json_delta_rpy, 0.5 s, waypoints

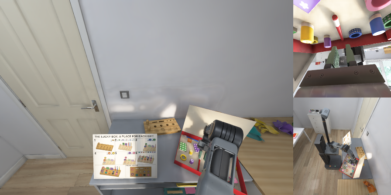R 395 -226 80, -55 33 -76, -51 -86 0, 22. Base. Camera 30 167 808, 85 1 -53, 1 -100 0

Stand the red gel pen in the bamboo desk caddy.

{"arm": {"position": {"x": 3.0, "y": -0.2, "z": -31.6}, "rotation": {"roll": -0.1, "pitch": 0.0, "yaw": 0.0}}, "base": {"forward": 0.1, "left": 0.0, "turn_left": 0.0}}
